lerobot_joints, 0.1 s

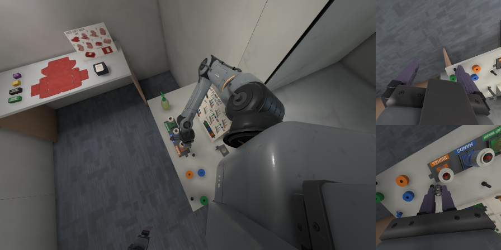R joints 36 63 -97 113 -36 -41 -81, 227 -284 204, 6 2 -100, 36 -93 0, 20. L joints -20 2 -3 122 3 -103 1, 315 235 314, 0 0 -100, 0 -100 0, 94. Torso joints 762. Base. Head -80 66. Camera 170 -58 1071, 7 -40 -91, -98 -18 0
{"right_j1.pos": 35.9, "right_j2.pos": 62.8, "right_j3.pos": -96.8, "right_j4.pos": 113.3, "right_j5.pos": -36.0, "right_j6.pos": -41.2, "right_j7.pos": -81.1, "right_grip.pos": 21, "left_j1.pos": -19.6, "left_j2.pos": 1.8, "left_j3.pos": -3.3, "left_j4.pos": 122.3, "left_j5.pos": 2.7, "left_j6.pos": -102.6, "left_j7.pos": 1.0, "left_grip.pos": 100, "t1.pos": 761.6, "forward.pos": 0.0, "left.pos": 0.0, "turn_left.pos": 0.0, "pan.pos": -79.9, "tilt.pos": 66.1}

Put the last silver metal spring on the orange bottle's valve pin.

{"right_j1.pos": 35.5, "right_j2.pos": 62.3, "right_j3.pos": -97.0, "right_j4.pos": 112.2, "right_j5.pos": -34.6, "right_j6.pos": -41.0, "right_j7.pos": -82.2, "right_grip.pos": 19, "left_j1.pos": -19.6, "left_j2.pos": 1.8, "left_j3.pos": -3.3, "left_j4.pos": 122.3, "left_j5.pos": 2.7, "left_j6.pos": -102.6, "left_j7.pos": 1.1, "left_grip.pos": 100, "t1.pos": 761.6, "forward.pos": 0.0, "left.pos": 0.0, "turn_left.pos": 0.0, "pan.pos": -79.8, "tilt.pos": 66.1}
